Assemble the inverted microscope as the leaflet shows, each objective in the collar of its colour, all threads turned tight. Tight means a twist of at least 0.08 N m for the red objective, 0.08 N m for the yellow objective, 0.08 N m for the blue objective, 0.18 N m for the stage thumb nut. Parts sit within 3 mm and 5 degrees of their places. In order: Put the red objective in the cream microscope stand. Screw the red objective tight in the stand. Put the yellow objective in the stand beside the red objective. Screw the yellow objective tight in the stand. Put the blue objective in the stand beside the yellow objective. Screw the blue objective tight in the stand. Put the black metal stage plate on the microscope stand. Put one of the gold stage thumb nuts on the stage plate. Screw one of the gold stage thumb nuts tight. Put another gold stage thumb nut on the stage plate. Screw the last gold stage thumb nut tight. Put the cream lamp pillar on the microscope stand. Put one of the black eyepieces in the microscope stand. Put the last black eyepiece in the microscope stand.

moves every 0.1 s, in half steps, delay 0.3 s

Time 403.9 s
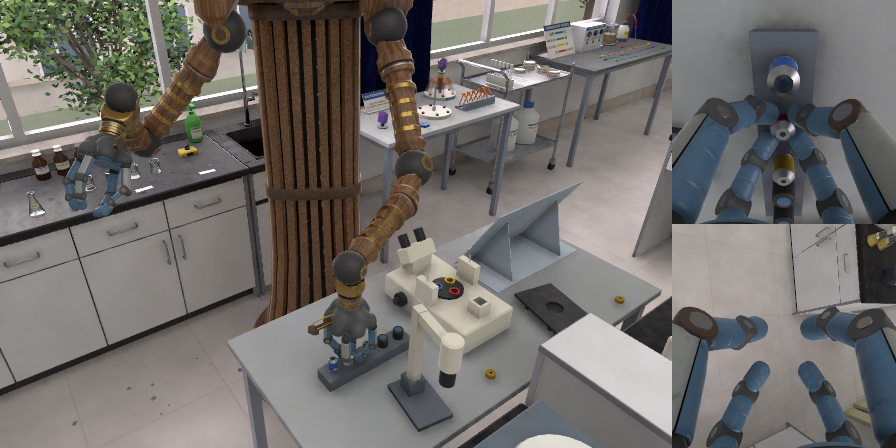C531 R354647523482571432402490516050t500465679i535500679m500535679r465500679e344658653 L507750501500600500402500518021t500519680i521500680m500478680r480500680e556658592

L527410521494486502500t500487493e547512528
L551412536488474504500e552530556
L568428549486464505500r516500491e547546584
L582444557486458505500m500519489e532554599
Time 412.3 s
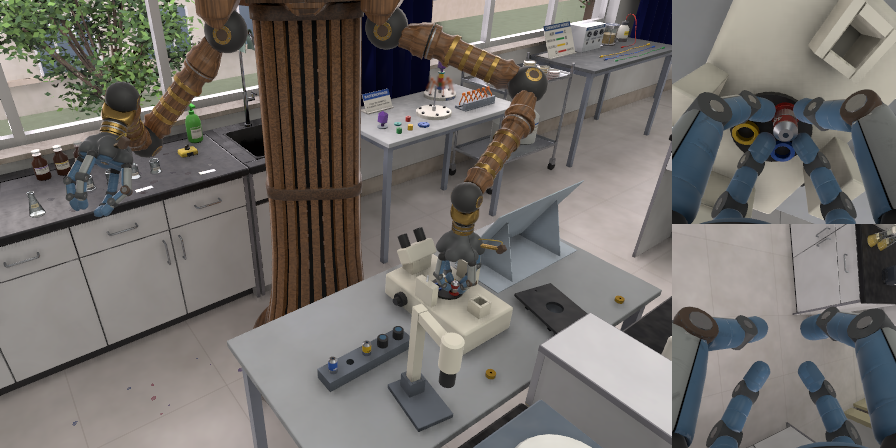C531 R354647523482571432402490516050t500465679i535500679m500535679r465500679e343659653 L586733554500600499548499412033t500527679i526500679m500474679r473500679e639610628

L500500504500394500500
L500498502500392500500
L498498502500392500500
L498500502500392500500e471562531
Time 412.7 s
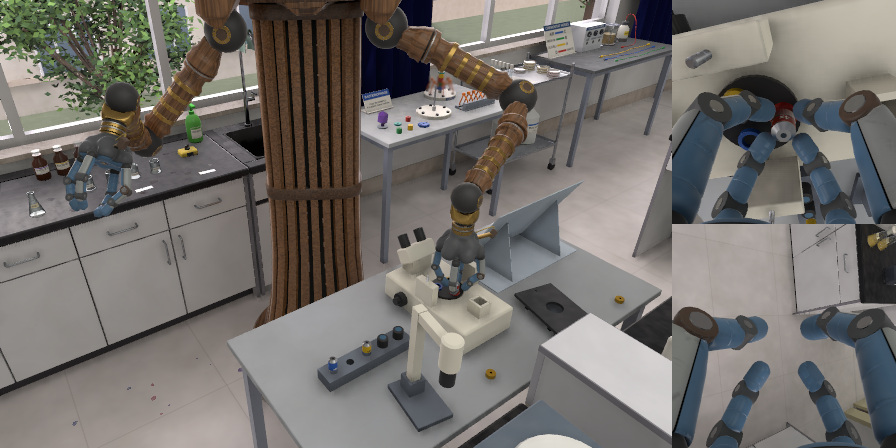C531 R354647523482571432402490516050t500465679i535500679m500535679r465500679e344658653 L586733554500600499596500472032t500526679i526500679m500474679r473500679e637622637

L500500502500392500500
L500500502500392500500
L498500502500390500500
L500500502500390498500
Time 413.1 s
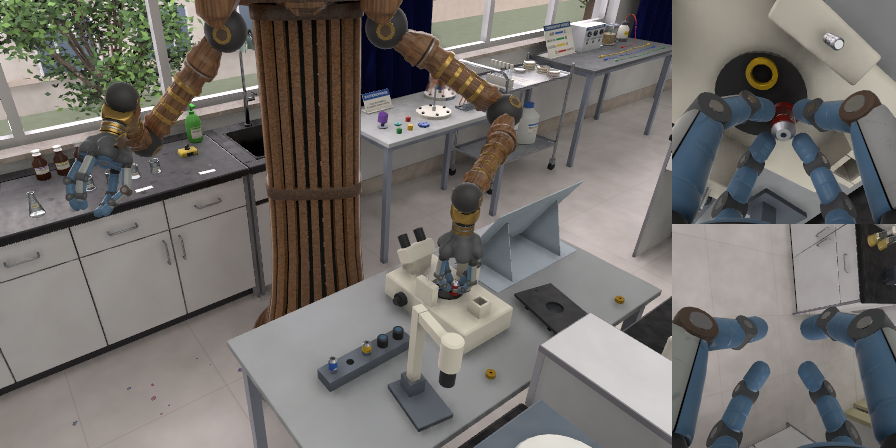C531 R354647523482571432402490516050t500465679i535500679m500535679r465500679e344658653 L586733554500600500585500552032t500526679i526500679m500474679r474500679e631636645

L500500502500392498500
L498500502500392500500e439562520
L500500502498392500500
L500500502500392498500
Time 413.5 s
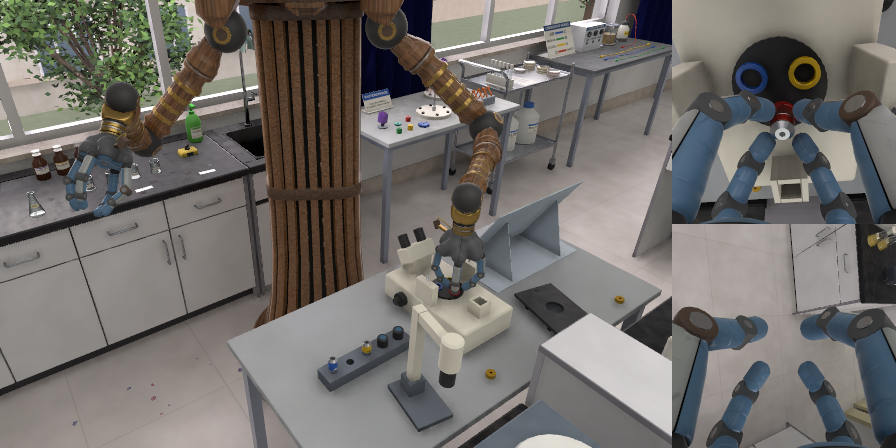C531 R354647523482571432402490516050t500465679i535500679m500535679r465500679e343658653 L586733554500600500518500598032t500526679i526500679m500474679r474500679e621651653

L500498502500392498500
L498498500500390498500e420554503
L498500500500390498500
L498500502500392500500e414544497
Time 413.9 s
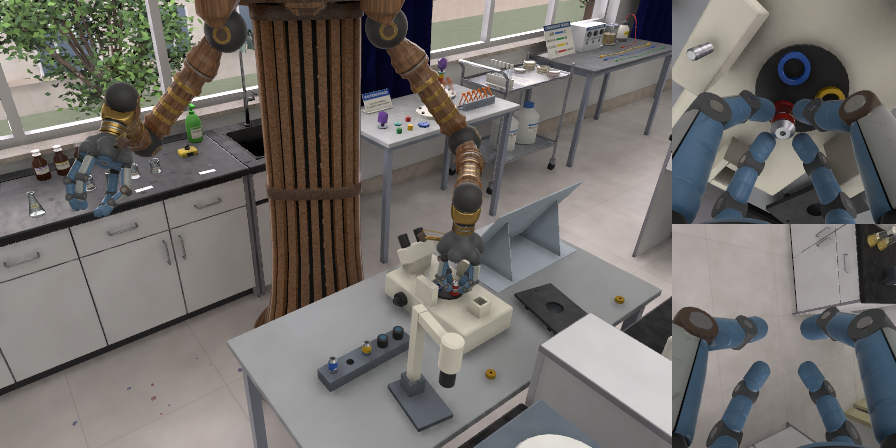C531 R354647523481571432402490516050t500465679i535500679m500535679r465500679e343658653 L586733554499600500432500573032t500526679i526500679m500474679r474500679e601668658

L500500502500392500500
L502500502500392498500e416534489
L500500502500392498500
L500500500500392498500e433520485
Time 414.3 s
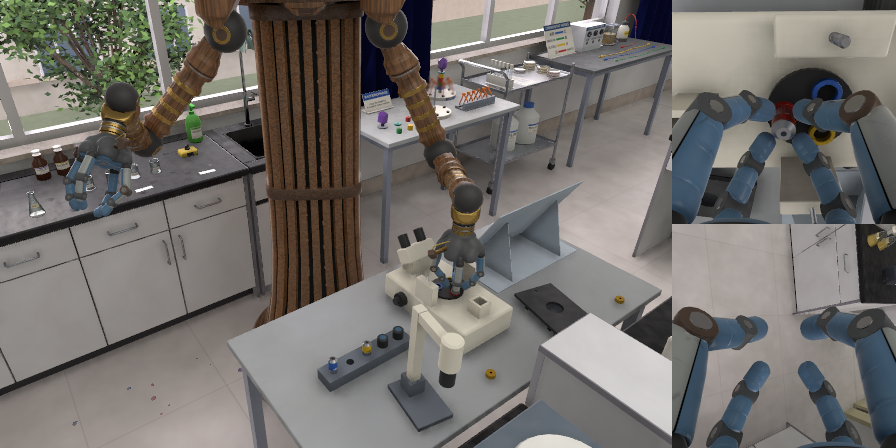C531 R354647523481571432402490516050t500465679i535500679m500535679r465500679e344658653 L586733554499600500400499499032t500526679i526500679m500474679r474500679e582678658

L498500500500394498500
L500500502500396498500e458510488
L500500502500408498500t500495500i495500500m500505500r505500500
L502498502500428498500
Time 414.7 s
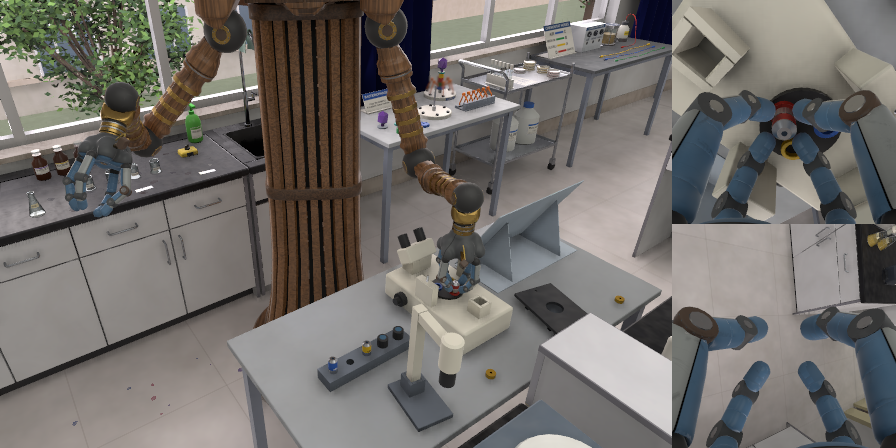C531 R354647523482571432402490516050t500465679i535500679m500535679r465500679e344658653 L585733554499600500433499426032t500526679i526500679m500474679r474500679e566683655

L500498502498454498500t500495500i495500500m500506500r505500500
L502498500498480498500i494500500m500506500r505500500
L502500500500496500500t500501500i494500500m500506500r505500500
L502500502i499500499m500501499r506501499
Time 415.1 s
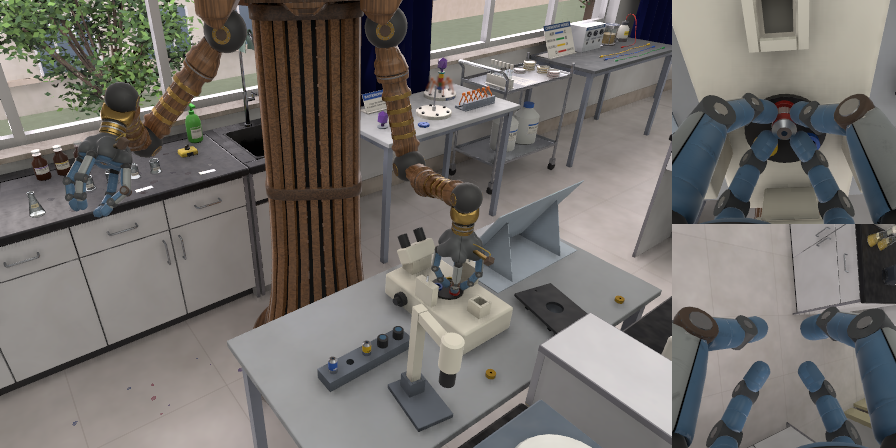C531 R354647523482571432402490516050t500465679i535500679m500535679r465500679e343658653 L585733554500600500480500402024t500522679i522500679m500478679r477500679e561685654

Lt500495498i494500496m500506496r505500497
L502500502500514500500t500491496i488499493m500512493r511500493
L502500502500534500500e518496503
L502500502500560500500i487500494m500512494r511500494
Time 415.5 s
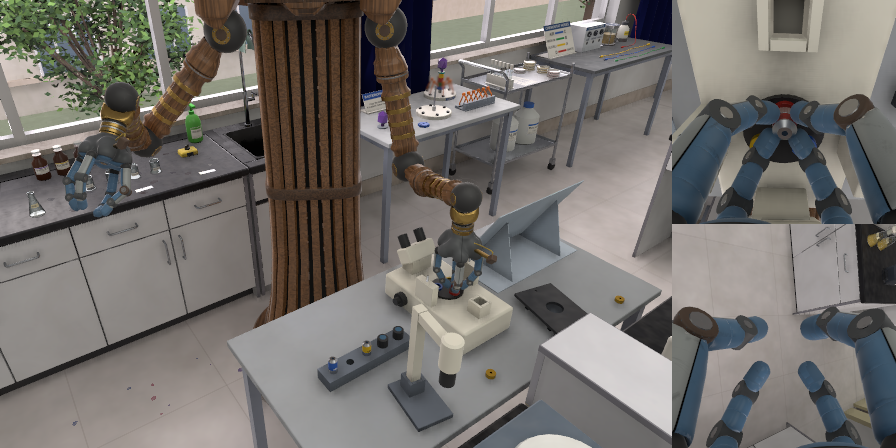C531 R354647523482571432402490516050t500465679i535500679m500535679r465500679e343658653 L585733554500600500485500401022t500522679i520501680m500480680r480500680e560685653

L502498502500586500500t500493497e534494507
L502498502500600500500t500491496i486501493m501515493r514500493e544490508
L502500502500606500500t500490495i485501491m501516491r515499492e556486510
L500500502500610500500e568480511
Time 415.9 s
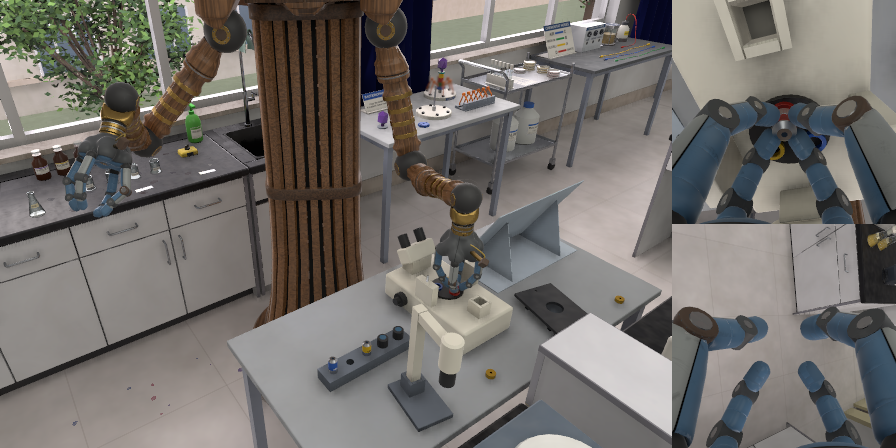C531 R354647523482571432402490516050t500465679i535500679m500535679r465500679e344658653 L585733554500600500452500412019t500520678i519500679m499481679r481500679e562684654

L500498502500610500500
L502498502500608502500i485501492e584468507
L502498502500608502500
L502498502500608500500e594454500
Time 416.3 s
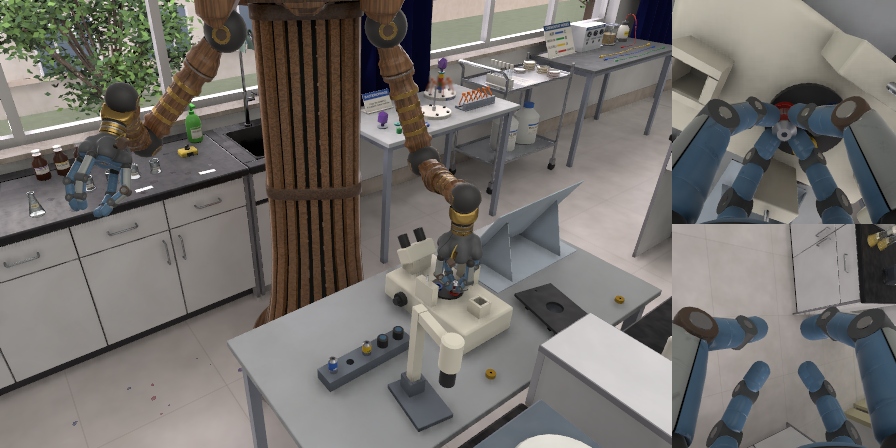C531 R354647523482571432402490516050t500465679i535500679m500535679r465500679e344658653 L585733554501600499403501475018t500519678i519500679m499481679r481500679e573682657

L502498502500610500500
L502498502502610502500
L502498502502608502500e583442485
L502498502500608500500
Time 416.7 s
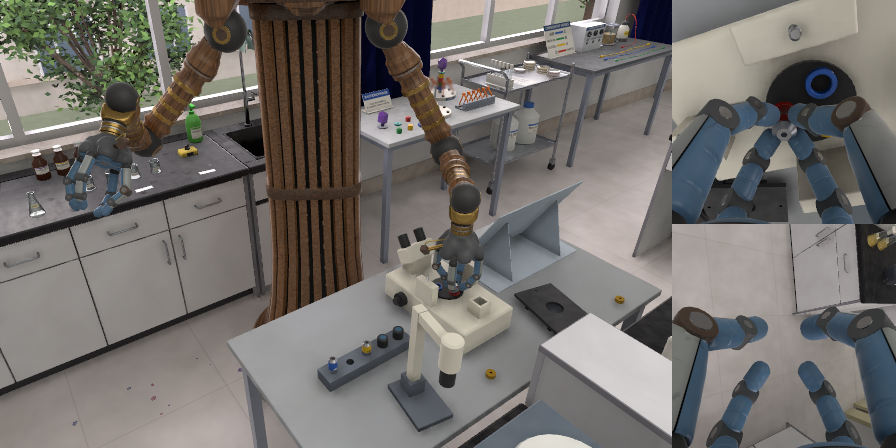C531 R354647523482571432402490516050t500465679i535500679m500535679r465500679e344658653 L585733554501600499416502554018t500519679i519500679m500482679r481500679e592674658

L502498502500608500500
L502498502500608502500e569432473
L502498502500610502500
L502498502500610500500
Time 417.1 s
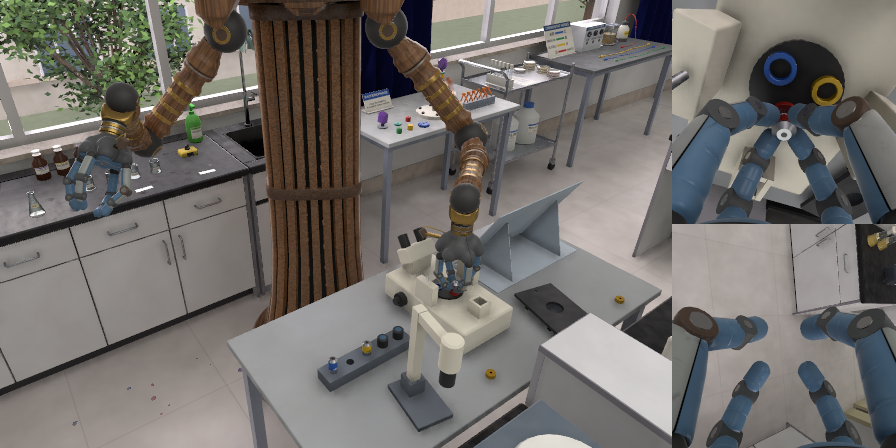C531 R354647523482571432402490516050t500465679i535500679m500535679r465500679e344658653 L585733554501600499494501600018t500519678i519500679m500481679r481500679e614658655

L502498502500608500500
L502498502500608500500
L500498502500610500500
L502498502500610500500i485502492m502516491r513499493
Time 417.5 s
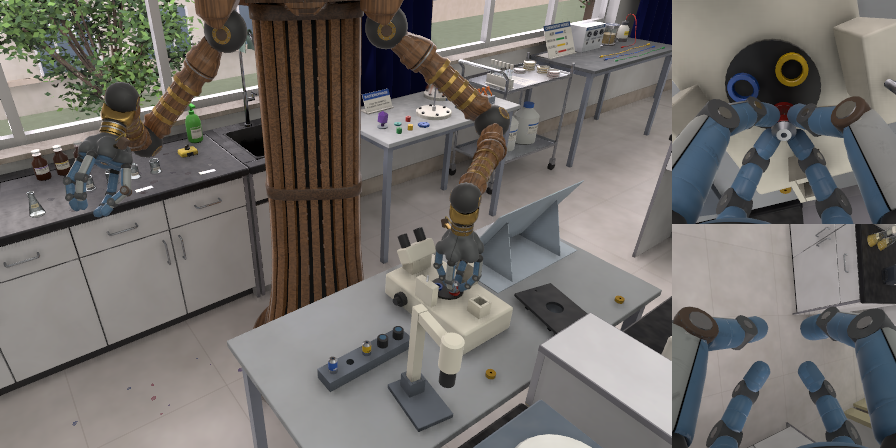C531 R354647523481571432402490516050t500465679i535500679m500535679r465500679e344659653 L585733554500600499569500572018t500519678i519499679m500481679r481499679e627643649

L502498502500608500500
L500498500500608500500e524432451
L500498500500606498500
L500498502500604498500t499491495r515498492
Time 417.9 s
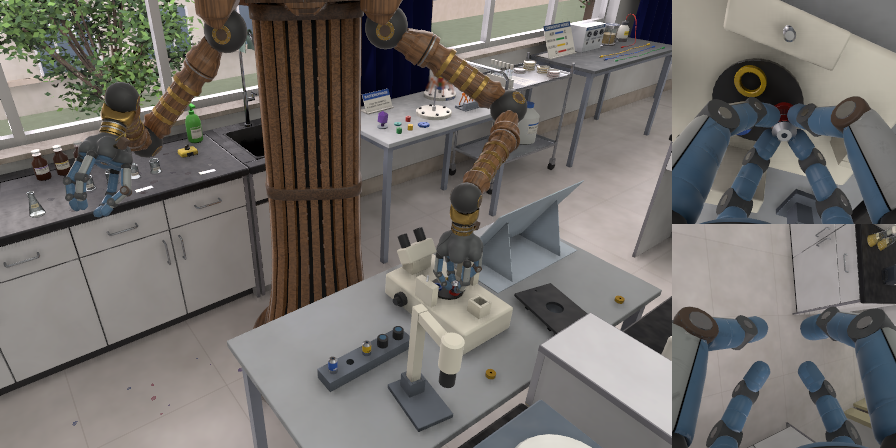C531 R354647523481571432402490516050t500465679i535500679m500535679r465500679e344659653 L585733554500600499600500507018t500519678i518499679m499481679r481499679e633632643

L500498502500604500500
L500498502500604500500t499491495r514498493
L500498502500604500500
L500498500500604500500
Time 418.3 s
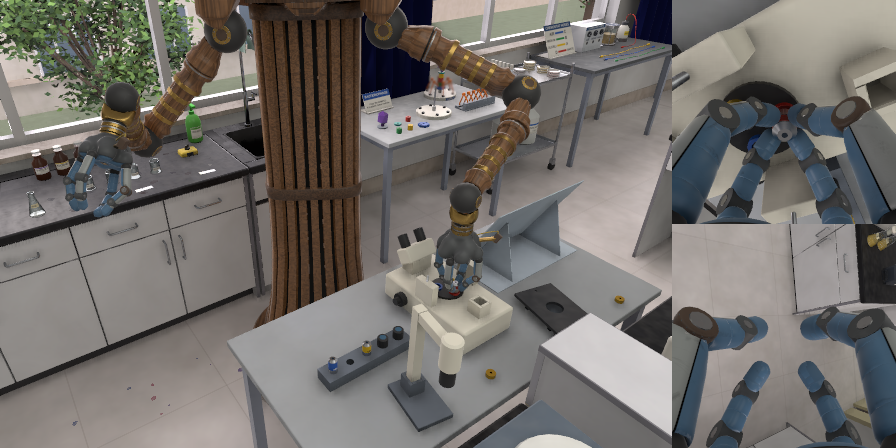C531 R354647523481571432402490516050t500465679i535500679m500535679r465500679e344659653 L585733554501600499574499433018t500519678i518500679m499481679r480500679e637618633

L500498500500604500500
L500498502500602498500t499492496i489501494m502512494r511498494
L500498502500584498500t500497499i496500498m500504498r504499498
L500498500500556500500t500501500i501500500m500499500r499500500
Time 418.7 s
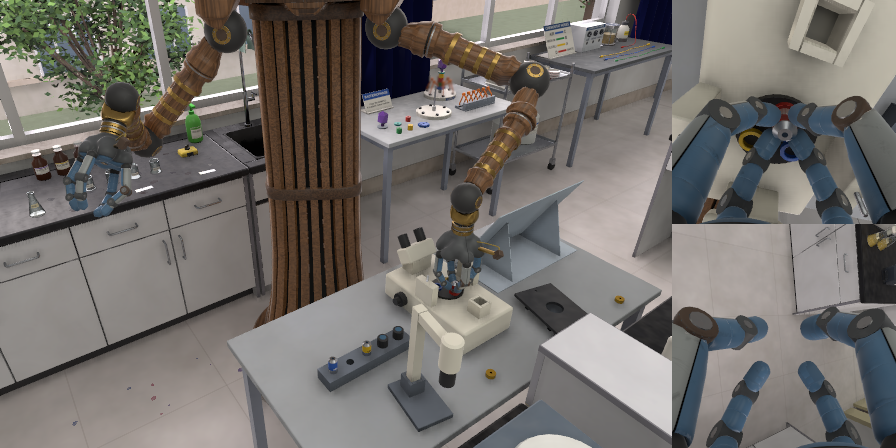C531 R354647523481571432402490516050t500465679i535500679m500535679r465500679e344659653 L586733554500600499505499400018t500519678i518500679m499482678r480500679e639606625

L500498500500510500500m500498500r499500500
L500498502500464500500t500502500i502500500m500498500r498499500
L498498502500426502500t500502500i502500500m500498500r498499500
L498500500500406502500t500504499i505500500m500495500r496500499
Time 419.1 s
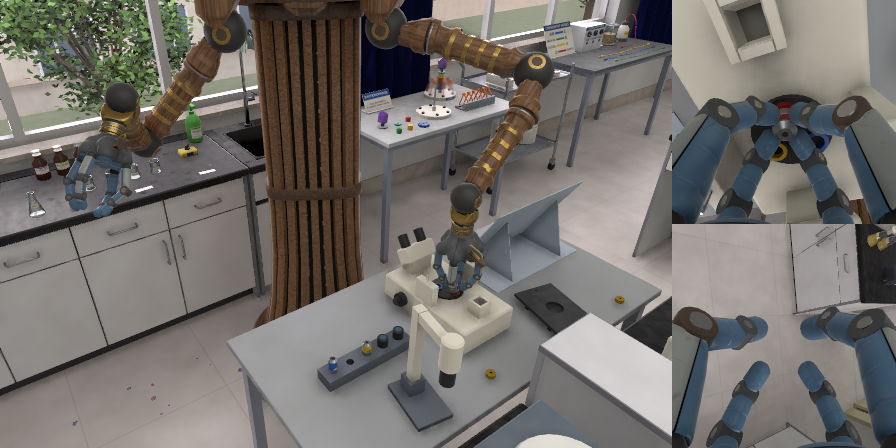C531 R354647523482571432402490516050t500465679i535500679m500535679r465500679e344659653 L586733554501600499456500410022t500522679i520500679m499480679r479500679e638598618

L498500500500398500500i505500500
L498500500498396500500t500502500e497550532
L498498502498396500500m501498500
L498498502500398500500
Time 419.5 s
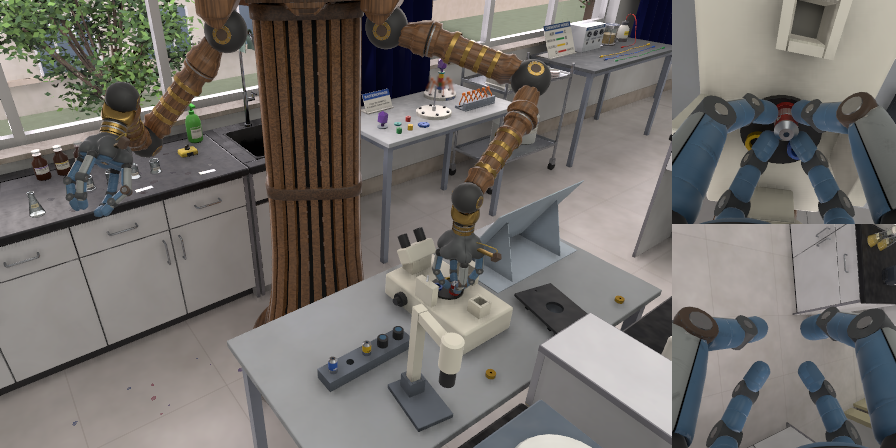C531 R354647523482571432402490516050t500465679i535500679m500535679r465500679e344659653 L586733555500600500510500400028t500525679i523500679m499477679r476500679e639604624

L498500502500398500500
L500500502500396500500
L500500502500394500500
L500500500500394500500
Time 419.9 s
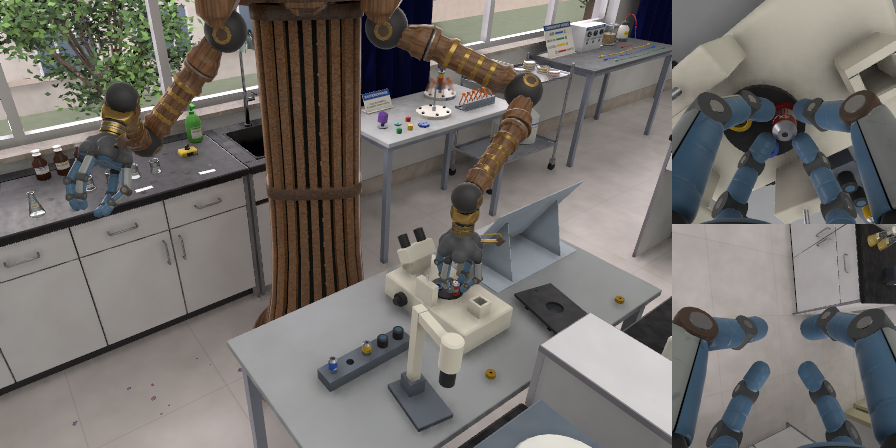C531 R354647523482571432402490516050t500465679i535500679m500535679r465500679e344658653 L586733554500600500578500437032t500526679i526500679m500475679r474500678e638615632

L498500500500392500500
L498498502500392498500
L500498502500392498500e467562531
L500500502498392500500
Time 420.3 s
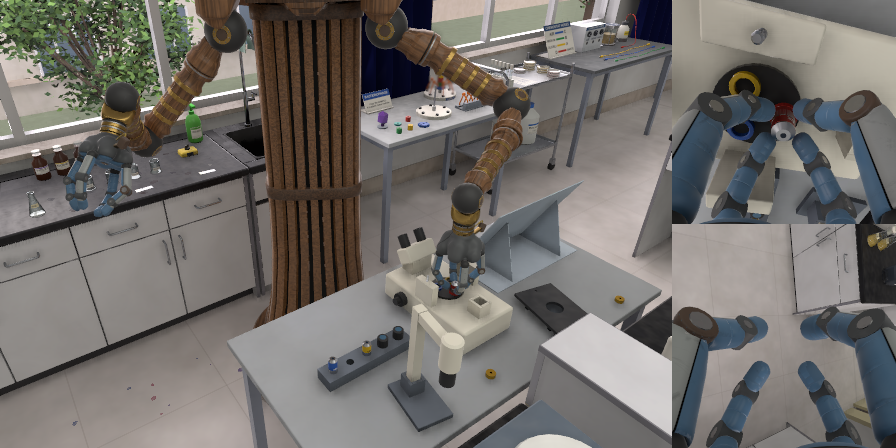C531 R354647523482571432402490516050t500465679i535500679m500535679r465500679e344658653 L586733554499600500599501513032t500526679i526500679m500474679r474500678e634629641

L498500502498392500500
L498500502500392500500
L500500502500392500500e443562520
L500500502500392500500
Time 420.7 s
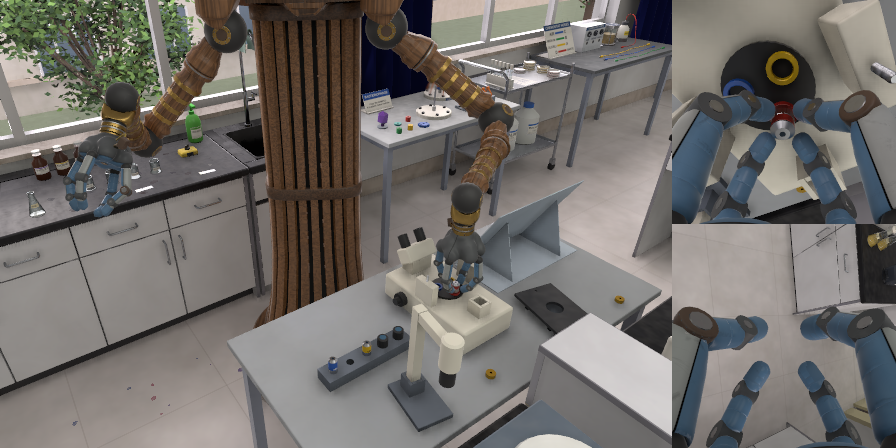C531 R354647523482571432402490516050t500465679i535500679m500535679r465500679e343659653 L586733554500600499549501587032t500526679i526500679m500474679r474500678e624647651

L500500502500392498500
L498500502500392498500
L500498502500392500500e426558509
L500498502500392500500
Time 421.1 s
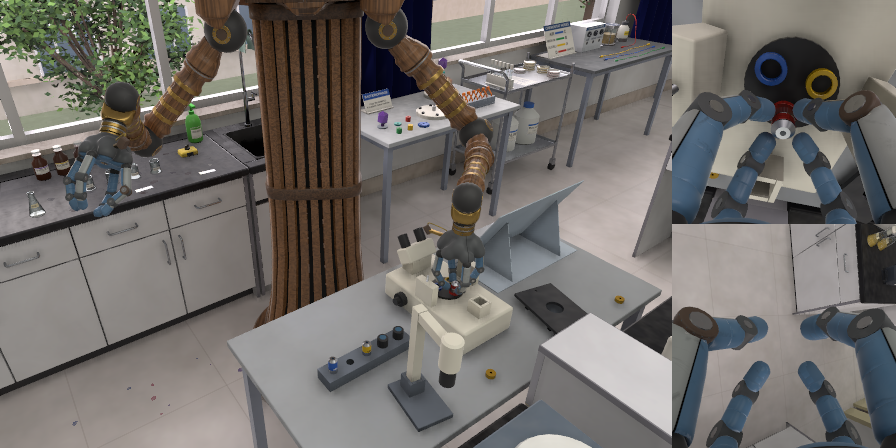C531 R354647523481571432402490516050t500465679i535500679m500535679r465500679e344658653 L586733554499600499479500598032t500526679i526500679m500474679r474500678e614658655

L500500502500392498500
L498500502500392498500e414544497
L498500502500392498500
L500500500500392498500e416534489
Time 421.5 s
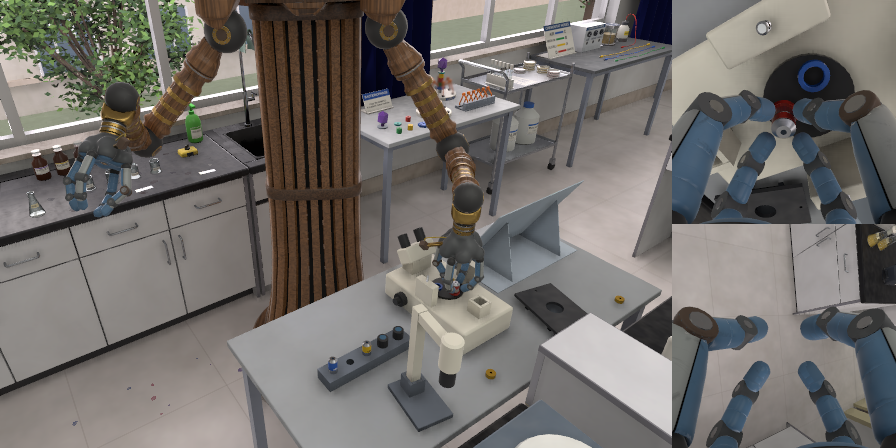C531 R354647523482571432402490516050t500465679i535500679m500535679r465500679e343659653 L586733554499600500414499550032t500526679i526500679m500474679r474500678e597671658

L500500502500392498500e424528487
L500500502500392498500
L500500500500394498500e443514486
L500500500500396498500
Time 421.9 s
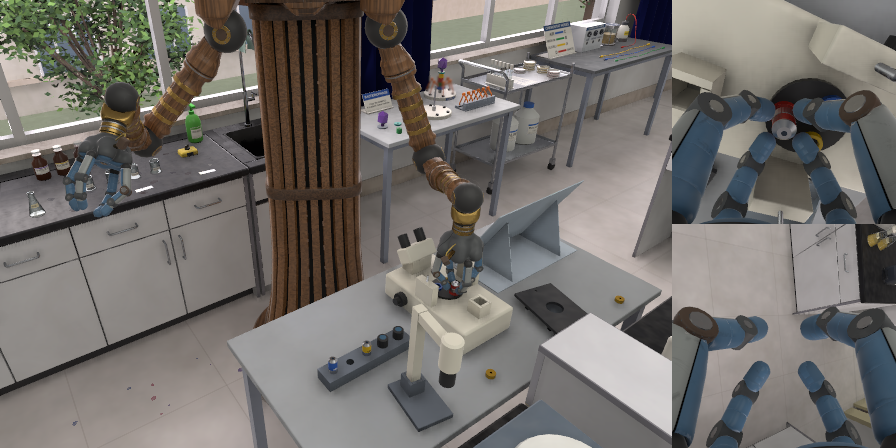C531 R354647523482571432402490516050t500465679i535500679m500535679r465500679e343658653 L586733554499600500408499461032t500526679i526500679m500474679r474500678e573682656

L502498502498408498500t500495500i495500500m500504500r504500500e470506491
L500500502498428498500
L500500502500454500500t500495500i494500500m500505500r504500500
L500498502500482500500t500495500i494500500m500505500r504500500
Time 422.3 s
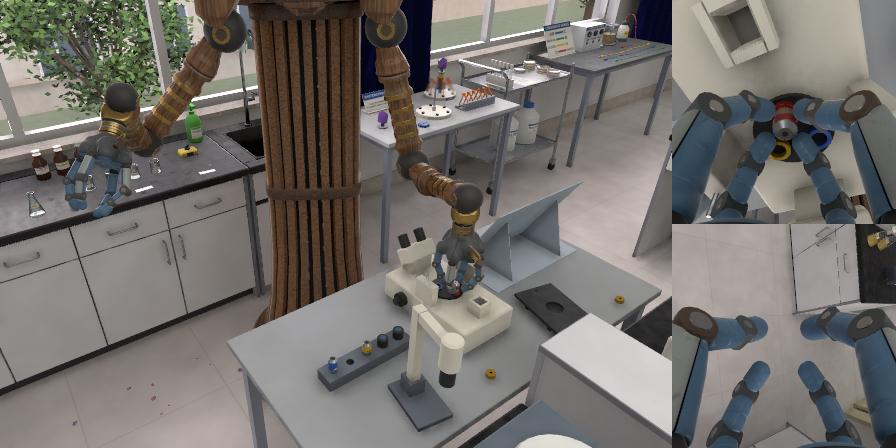C531 R354648523482571432402490516050t500465679i535500679m500535679r465500679e344658653 L585733554500600500462500408030t500525679i525500679m500475679r475500678e562684654

L502498500t500500499i497500499m500505500r504500500
Lt500500499i499500499m500505500r504500500
L502500502500500500500t500497499i496500498m500502499r501500499
Lt500493498i490500496m500507496r506500497
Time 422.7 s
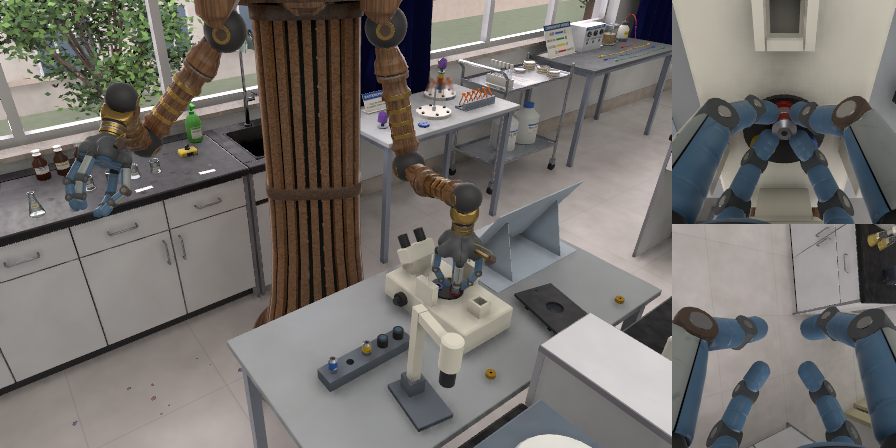C531 R354647523482571432402490516050t500465679i535500679m500535679r465500679e344658653 L585733554500600500482500402021t500521680i520500680m500480679r479500679e561685654

Lt500490496i486500493m500511493r510500494
L502500502500512500500t500490495i486500493m500513493r512500494
L500500502500534500500i486500492r512500493
L500500502500560500500t500490495i485500492m500514492r513500493e520496505
L502500502500586500500t500489494i484501491m500515491r514500492e534494507
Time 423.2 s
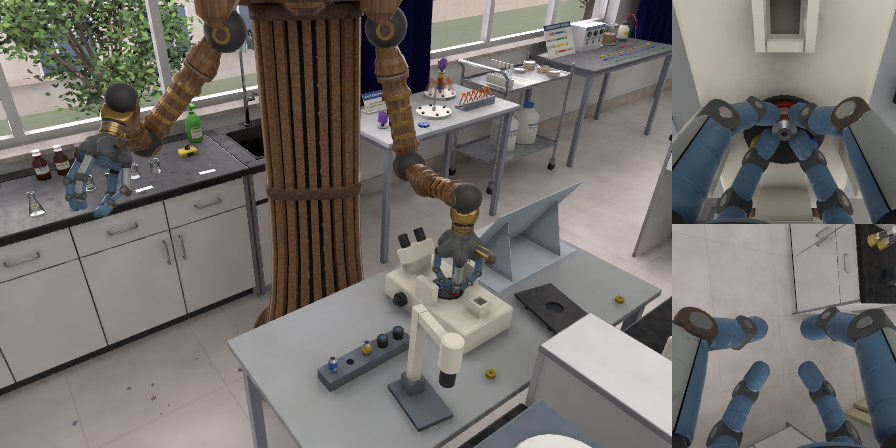C531 R354647523482571432402490516050t500465679i535500679m500535679r465500679e344658653 L585733554500600500482500402019t500519679i519500679m500481679r480500679e561685654

L502500504500602500500t500488493i482501490m500517490r516500491e544490510
L502498504500606500500t500487493i481501490m501518490e556486510
L502498502500604500500
L502498502500604500500m500518490r516500491e576476509
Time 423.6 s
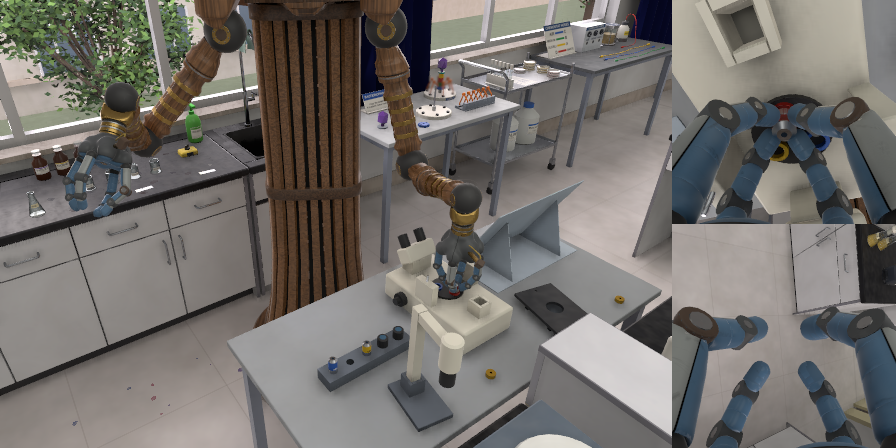C531 R354647523482571432402490516050t500465679i535500679m500535679r465500679e344658653 L585733554500600500442500418018t500519679i518499679m500481679r481500678e564684655

L502498502500606500500
L502498502502606500500e592460504
L502498502502604502500
L502500502500604502500e590450496
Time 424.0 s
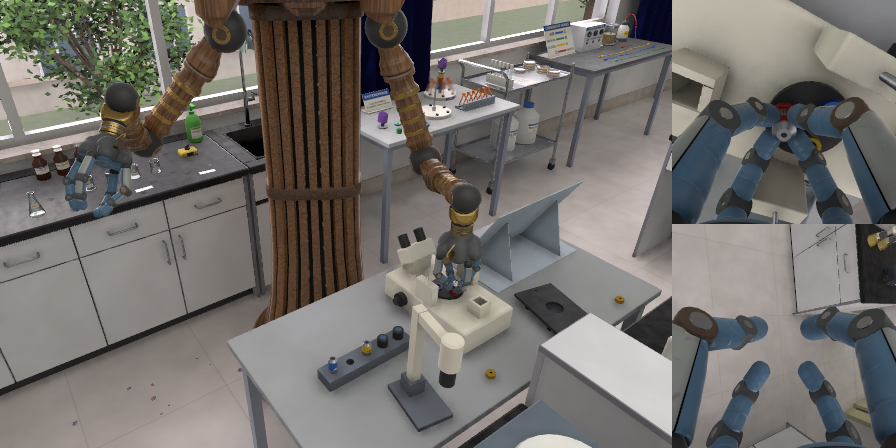C531 R354647523482571432402490516050t500465679i535500679m500535679r465500679e344659653 L585733554501600499401501485018t500518679i518499679m500481679r481500678e577680657

L502498502500606502500
L502498502500606500500
L502498502500606500500
L502498502502606500500e575436477
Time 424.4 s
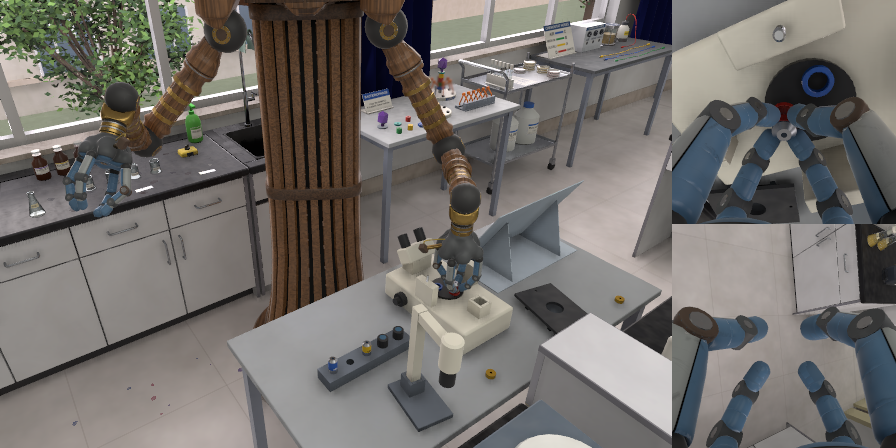C531 R354647523482571432402490516050t500465679i535500679m500535679r465500679e344658653 L585733554501600499427501568018t500518679i518499679m500481679r481499678e601668658

L502498502502606500500i481500489m500517490r516500491
L502498502500604500500
L502498500500604500500
L502498500500606500500
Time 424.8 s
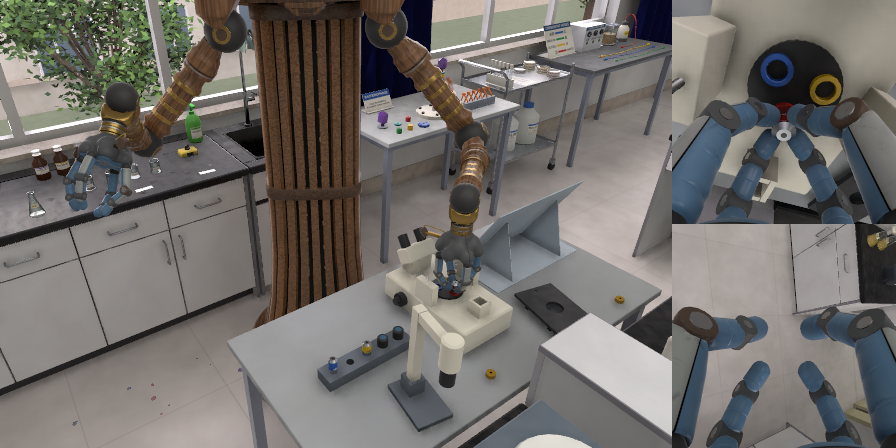C531 R354647523482571432402490516050t500465679i535500679m500535679r465500679e344659653 L585733554501600500499500600018t500518678i518499679m500481679r481499678e617655654

L502498500500606500500e548428460
L502498500500606500500
L500498500500606500500
L500498500500606500500
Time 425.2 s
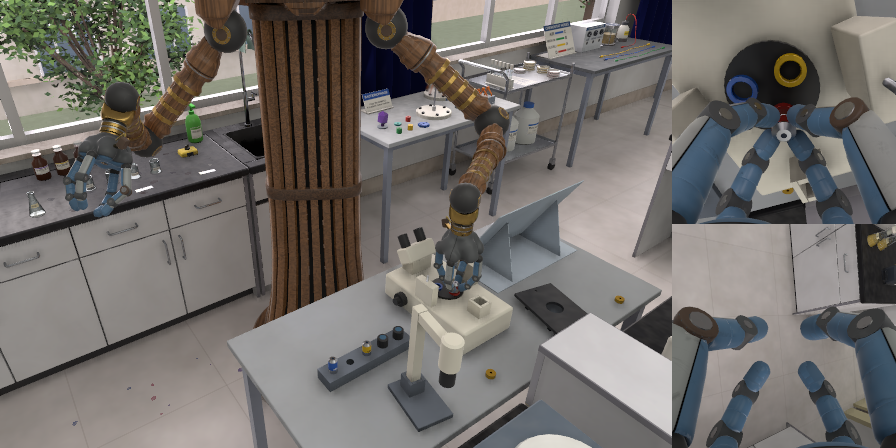C531 R354647523482571432402490516050t500465679i535500679m500535679r465500679e344658653 L585733555501600499571500570018t500518678i518498679m499480679r481499678e628641648

L500498500500606500500m501517491r516499492
L500498500500604500500
L500498500500594500500
L500498502500574500500
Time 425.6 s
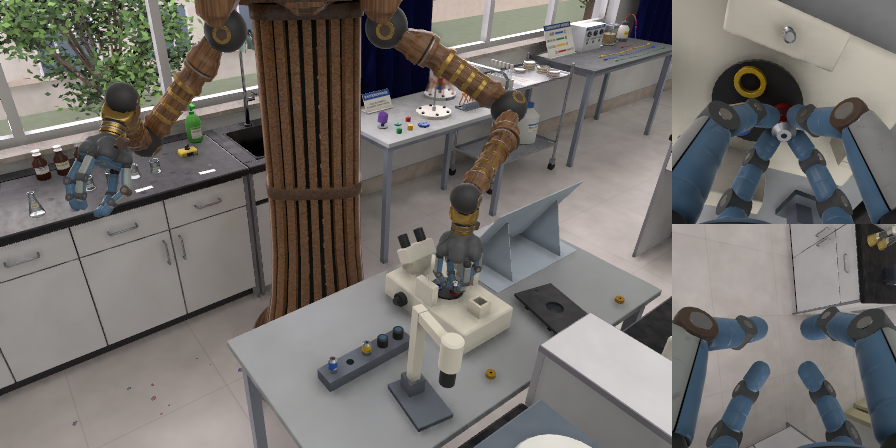C531 R354647523481571432402490516050t500465679i535500679m500535679r465500679e344658653 L586733554500600499600500497018t500518678i518498679m499480679r480499678e635626639

L498498502500560500500
L498498502500554500500t499488493i482502490m502518490r517499491
L498498502500554500500
L498498502500554500500
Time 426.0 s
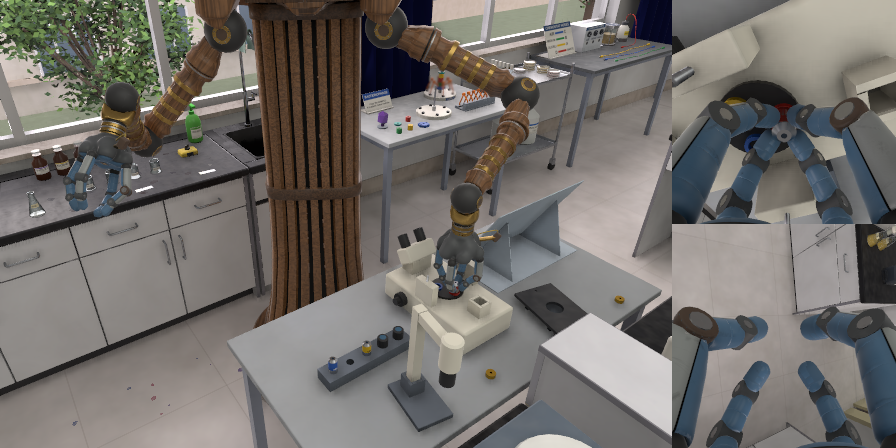C531 R354647523481571432402490516050t500465679i535500679m500535679r465500679e344658653 L586733554500600499582499442018t500518678i518498679m499480679r480499678e637618634

L498498502500554500500t499487493r516497492
L498498502500556500500
L498498502500556500500
L498498502500556500500t499487493m504517491r516495491
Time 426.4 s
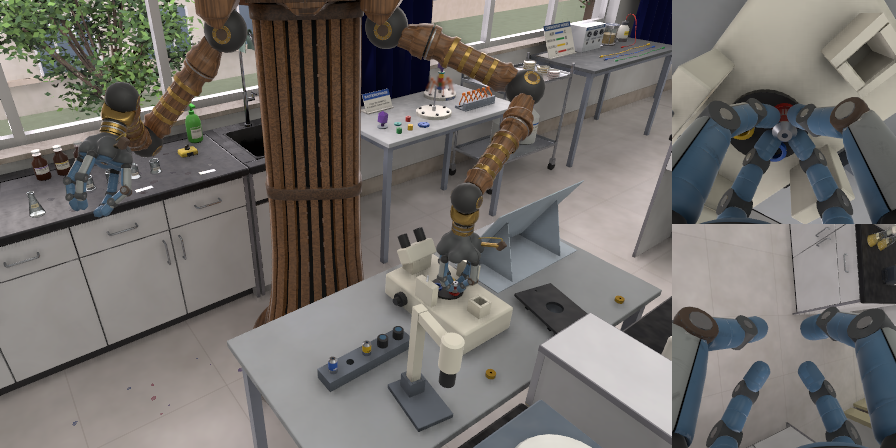C531 R354647523481571432402490516050t500465679i535500679m500535679r465500679e344658653 L586733554500600499547499412018t500518679i517498679m498481679r480500679e638611628

L498498502500544500500t499487493i483504491m506517491r517494491
Lt499487492i483506490m507517491r517493490
Lt499487492i484508490m508517491r517491490
L498498502500502500500t498487492
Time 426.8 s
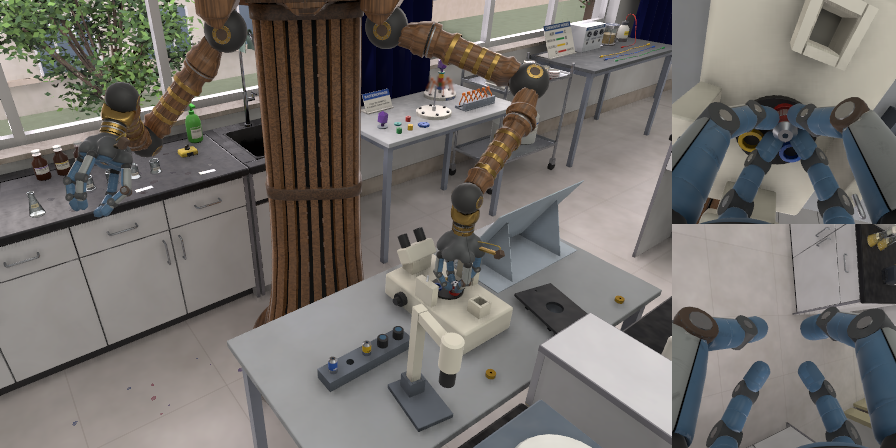C531 R354647523481571432402490516050t500465679i535500679m500535679r465500679e344658653 L586733554500600499508499400017t500518679i517496678m496481678r479502679e639605624

Lt498486493i484509491r517490491
Lt498486493m509516492
Lt498486492i484509491r517489490
Lt498486492m509516491
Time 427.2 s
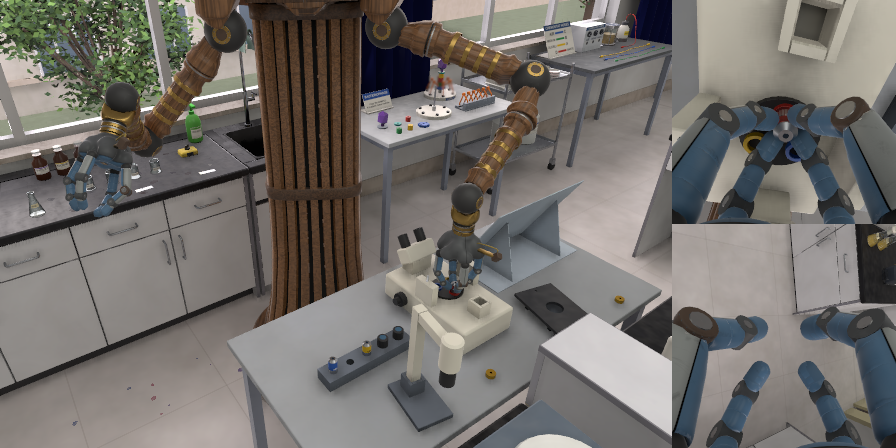C531 R354647523482571432402490516050t500465679i535500679m500535679r465500679e344658653 L586733554500600499503499400017t500519678i516496678m496481678r479502679e639605624

Lt498486492
Lt498486492m509516491
Lt498486492
Lt498486492i484508491
Lt498486492
Lt499493497i492504496m504508496r509496496
Lt500499500i500499500m499500500r500501500
L496496502t500501500i501500500m500499500r499500500
Lt500501500i502500500m500499500r499500500
Lt500501499i502500499m501498499r499499499
Lt500502499i503500500m500497500r498499500
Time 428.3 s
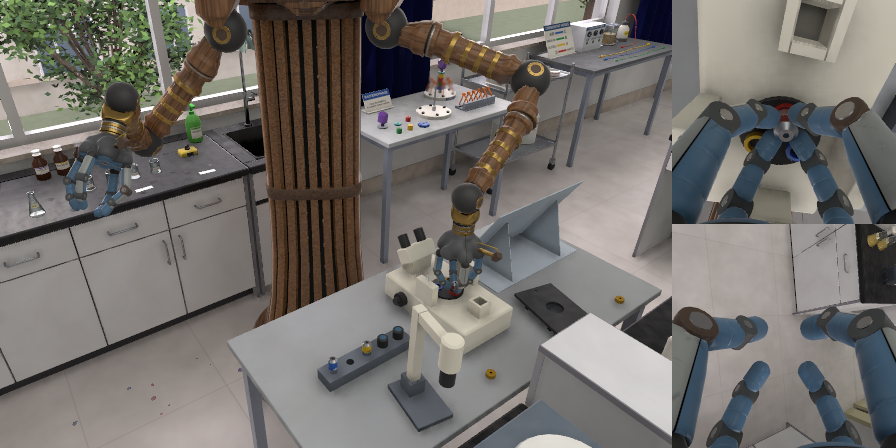C531 R354647523481571432402490516050t500465679i535500679m500535679r465500679e344658653 L586733554500600499503499400021t500521680i518498679m497480679r477500680e639605624

Lt500504499i506501500m501495500r496500499
Lm502496501r498500500
Li504501500m502498500
Li502501500r501500500
hold
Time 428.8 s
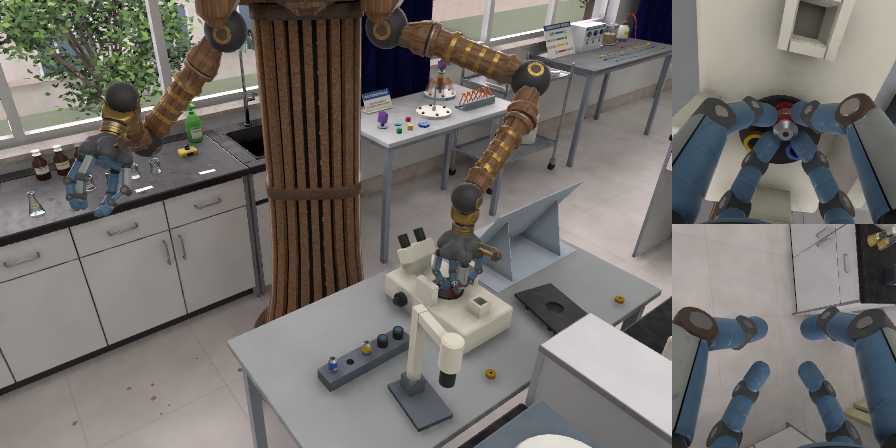C531 R354647523482571432402490516050t500465679i535500679m500535679r465500679e344658653 L586733554500600499502499400028t500524679i522498678m498476679r474500679e639605624

L500496502
L500494502
L500494502
L500478502
L500452502e508466496
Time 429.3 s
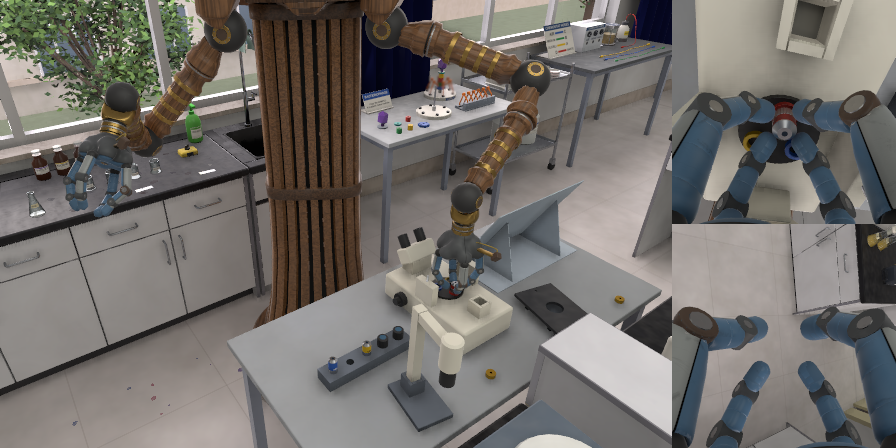C531 R354647523481571432402490516050t500465679i535500679m500535679r465500679e344658653 L586733554500600499502499400030t500525679i525500678m500475679r475500679e639604624

L496428500498494500500t500505500i505500500m500495500r495500500e512454500
L488414498496486500500
L475416487490468504500
L455428474484444507500
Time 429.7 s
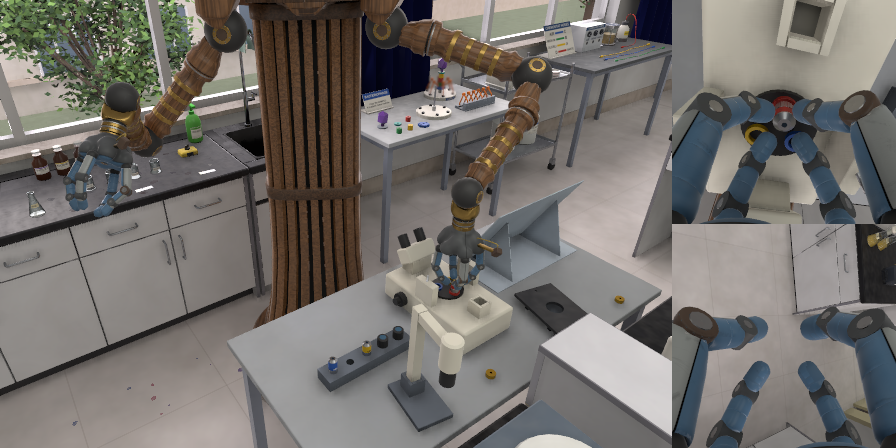C531 R354647523481571432402490516050t500465679i535500679m500535679r465500679e344659653 L586728554500600499502499400030t500525679i525500678m500475679r475500679e640601624

L441446466480428509500
L436464461479422513500
L432478459479418517500
L428492457479412521500
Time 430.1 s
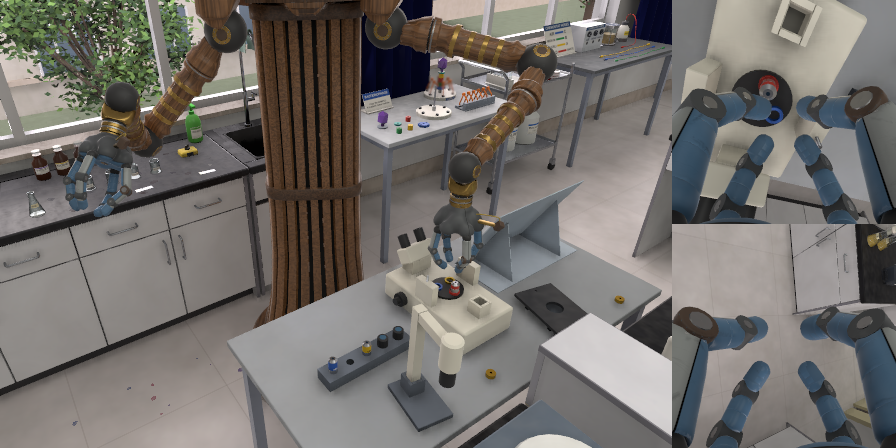C531 R354647523482571432402490516050t500465679i535500679m500535679r465500679e343659653 L578709550499599489534490406040t500530679i530500678m500470679r470500679e642598629

L426504455481410525500
L426522453485412527500
L428536453491414530500
L426544453495414530500
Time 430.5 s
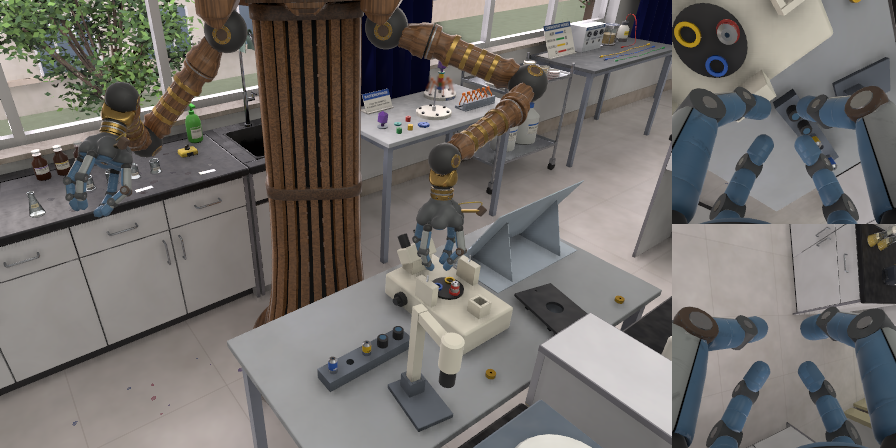C531 R354647523482571432402490516050t500465679i535500679m500535679r465500679e343658653 L564705540497596473584488447040t500530679i530500678m500470679r470500679e636620631

L426548453501414530500
L424552453505412530500
L422552451507408530500
L422552451511410526500
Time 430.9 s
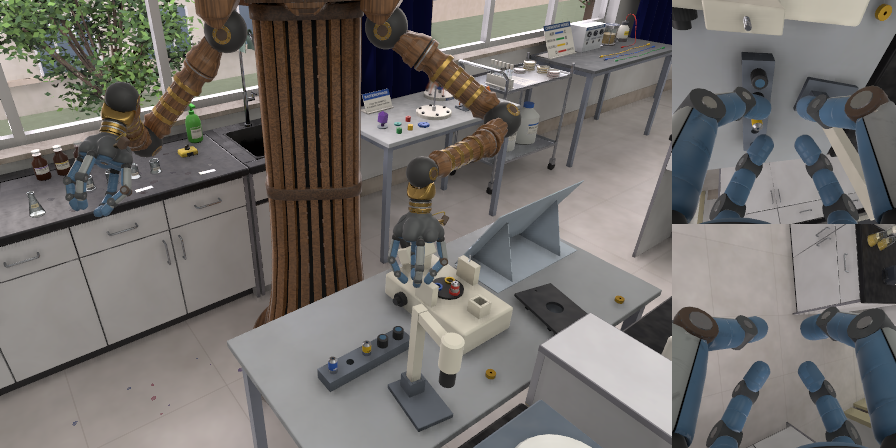C531 R354647523481571432402490516050t500465679i535500679m500535679r465500679e343658653 L550711530496594467600505502040t500530679i530500678m500470679r470500679e623640630

L428550455513414525500
L432550459513418521500e396536452
L438554461513424517500e408518446
L449556468512438512500e424510455
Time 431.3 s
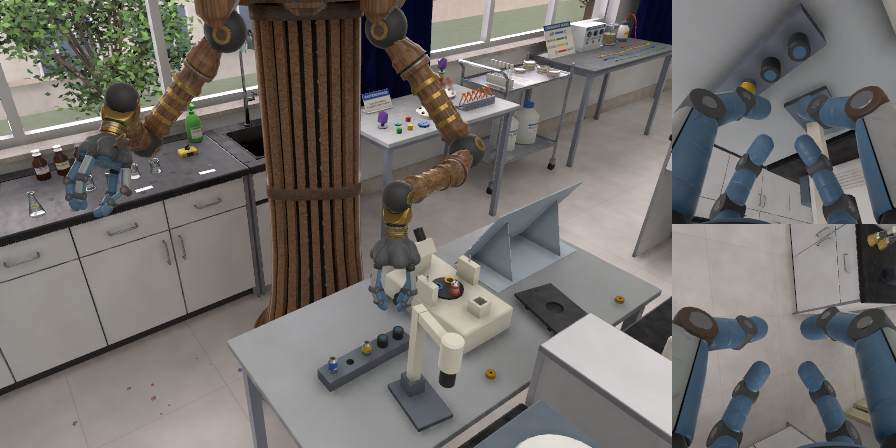C531 R354647523481571432402490516050t500465679i535500679m500535679r465500679e343658653 L534722519496596471573522564040t500530679i530500678m500470679r470500679e597661624

L471556483506464508500e453508478
L488546496500486504500e476506495
L500524502e492504502
L502506504
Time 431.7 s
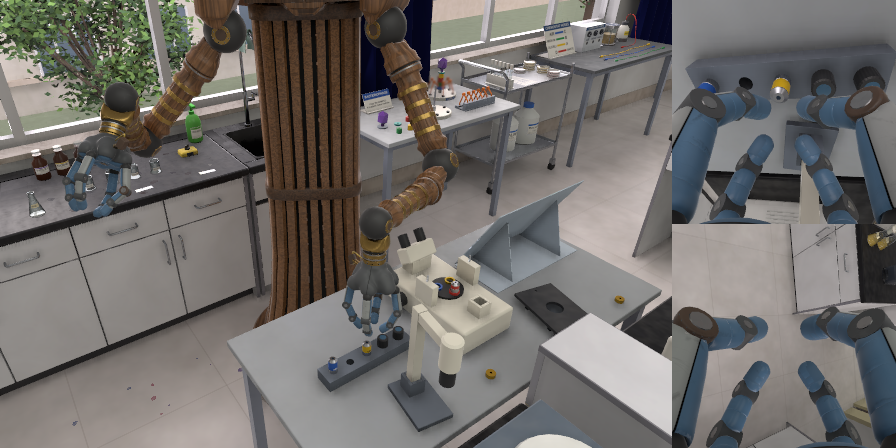C531 R354648523482571432402490516050t500465679i535500679m500535679r465500679e344659653 L520735509497598481522519596040t500530679i530500678m500470679r470500679e575667612

L502500504498500500500
L500500502
hold
L502504502
